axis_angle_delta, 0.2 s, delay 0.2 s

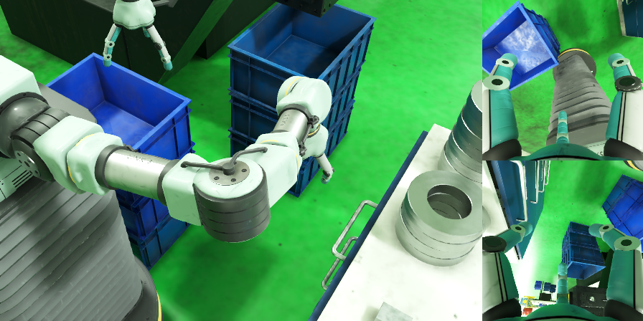R 412 -528 309, 28 3 -96, 24 96 10, 96, tips 0 -60 147, 47 27 147, -47 27 147. L 415 -71 399, 0 0 -100, 0 -100 0, 142, tips 0 82 147, 71 -41 147, -71 -41 147. Camera -248 -796 1106, 55 36 -75, 56 -83 1

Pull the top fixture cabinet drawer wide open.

right position: 1.7 -2.8 -6.0; rotation: -0.43 -0.39 -0.81 13.2; gripper: 6.5; thumb: 0.0 1.3 0.0; index: -1.6 -0.9 0.0; middle: 1.6 -0.9 0.0
left position: -3.3 1.8 1.4; rotation: -0.20 0.94 0.27 0.1
